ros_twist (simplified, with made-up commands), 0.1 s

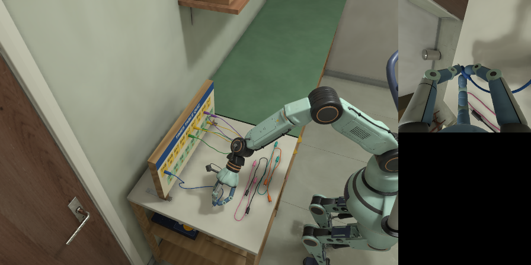R 535 375 68, 16 69 -71, -22 -67 -71, 10, tips 0 -15 147, 12 2 144, -12 2 144. Base. Camera 259 963 1198, 33 -59 -73, -90 -43 -6

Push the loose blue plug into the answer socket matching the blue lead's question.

twist: {linear: {x: 0.074, y: -0.062, z: 0.023}, angular: {x: -0.05, y: -0.04, z: -0.74}}
gripper: {position: 0.000}
thumb: {thumb_x: 0.000, thumb_y: 0.000, thumb_z: 0.000}
index: {index_x: 0.000, index_y: 0.000, index_z: 0.000}
middle: {middle_x: 0.000, middle_y: 0.000, middle_z: 0.000}
cmd_vel: {linear: {x: 0.000, y: 0.000}, angular: {z: 0.00}}
